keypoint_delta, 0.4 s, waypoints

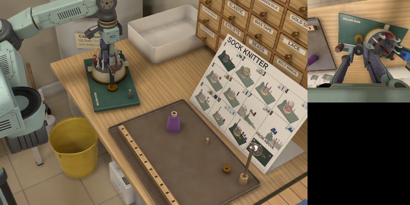R -149 845 1149, 0 100 0, -43 0 90, 23. Base. Camera 1016, 1 68 73, 100 -2 0

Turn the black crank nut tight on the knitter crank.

R500501501507500486493500513 B499500500
